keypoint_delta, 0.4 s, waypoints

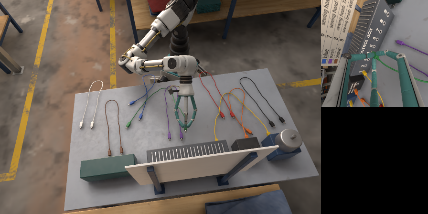R 68 917 405, -2 62 -79, 3 79 62, 8, tips 0 -7 197, 11 5 199, -11 5 198. Base. Camera 1039, -5 87 49, 100 6 0

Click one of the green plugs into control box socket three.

R556554470531489493525497497t500510496i473491488m527491489 B500500500
